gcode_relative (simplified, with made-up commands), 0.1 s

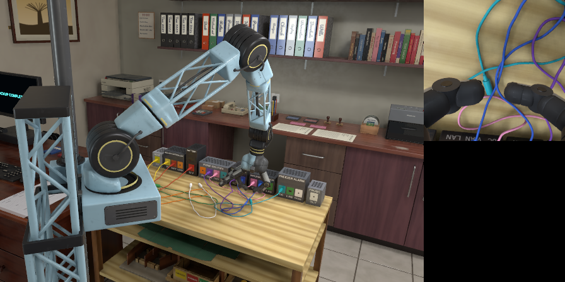R 655 283 884, -7 5 -100, -80 59 9, 20, tips 0 -23 158, 30 125 157, 0 20 160, -30 124 157. Base. Camera -9 -986 1565, 33 89 -31, 94 -34 4

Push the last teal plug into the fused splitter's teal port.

G91 G1 X1.4 Y-4.1 Z-5.9 A0.1 B-0.4 C0.4 S20.5
